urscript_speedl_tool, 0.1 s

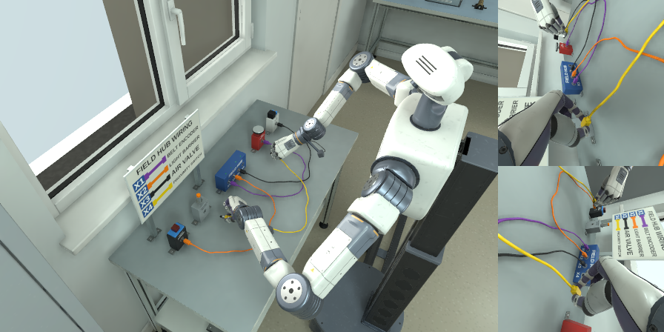R 114 1106 1121, -40 80 45, -75 1 -66, 4, tips 15 30 124, 16 54 125, 7 45 63, -10 42 56, -22 42 51. L -81 1110 801, -59 80 12, -21 -1 -98, 2, tips 16 -35 124, 17 -58 125, 7 -45 63, -10 -43 56, -22 -42 51. Base. Camera 1201, 0 72 69, 100 0 0

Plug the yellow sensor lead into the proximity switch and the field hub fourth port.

speedl(in_tool([-0.080, 0.191, 0.064, -0.44, -0.04, -0.57]), a=5) # right
rq_move(255) # right
set_thumb([0.000, 0.000, 0.000]) # right
set_index([0.000, 0.000, 0.000]) # right
set_middle([0.000, 0.000, 0.000]) # right
set_ring([0.000, 0.000, 0.000]) # right
set_little([0.000, 0.000, 0.000]) # right
speedl(in_tool([-0.098, -0.035, 0.073, 0.37, 0.04, 0.53]), a=5) # left
rq_move(255) # left
set_thumb([0.000, 0.000, 0.000]) # left
set_index([0.000, 0.000, 0.000]) # left
set_middle([0.000, 0.000, 0.000]) # left
set_ring([0.000, 0.000, 0.000]) # left
set_little([0.000, 0.000, 0.000]) # left
set_base([0.000, 0.000, 0.00])
